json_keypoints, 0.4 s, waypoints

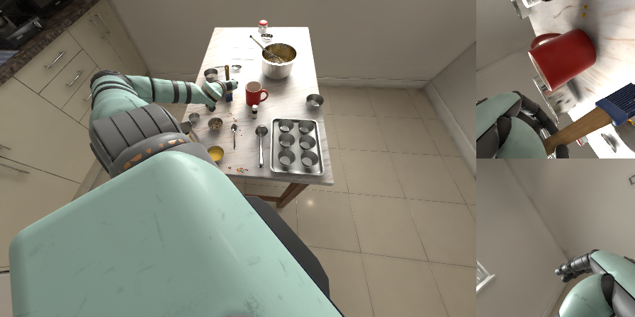R 496 54 1396, 50 83 -25, 84 -53 -8, 81, tips 13 -10 103, 18 89 104, 3 90 105. L 419 615 922, 38 84 -38, -90 43 5, 5, tips 15 -26 90, 15 -51 92, 5 -37 54. Head 52 60. Camera 66 55 1416, 25 39 -89, 78 -62 -5
{"right": {"points": [436.3, -45.3, 1426.0, 453.4, 80.9, 1399.5, 538.4, 27.6, 1391.6], "thumb": [12.6, -10.3, 103.3], "index": [17.8, 89.0, 104.3], "middle": [3.4, 89.6, 105.3]}, "left": {"points": [372.9, 514.1, 967.7, 407.2, 620.8, 922.8, 430.2, 609.8, 921.6], "thumb": [14.8, -25.9, 90.3], "index": [15.0, -50.6, 91.6], "middle": [5.2, -37.3, 53.7]}, "head": [0.900, 1.052]}

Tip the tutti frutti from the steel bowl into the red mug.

{"right": {"points": [435.4, -45.8, 1426.3, 452.5, 80.5, 1399.8, 537.5, 27.2, 1392.0]}, "left": {"points": [369.1, 510.9, 958.4, 407.2, 616.0, 913.6, 425.1, 607.2, 912.6], "thumb": [15.8, -29.8, 88.5], "index": [15.9, -47.4, 90.4], "middle": [5.1, -37.3, 53.8]}, "head": [0.899, 1.050]}
